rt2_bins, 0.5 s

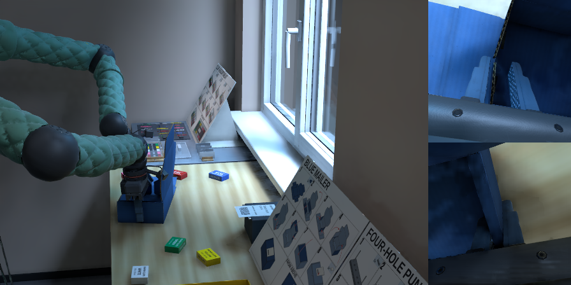R 649 -71 20, 8 -1 -100, -9 -100 0, 9. L 657 138 53, 50 -3 -86, -10 -100 -2, 25. Base. Camera 834 -1845 798, 2 95 -30, 100 -2 0

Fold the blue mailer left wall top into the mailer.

0 128 128 128 128 128 128 255 135 168 178 103 171 118 198 128 128 128
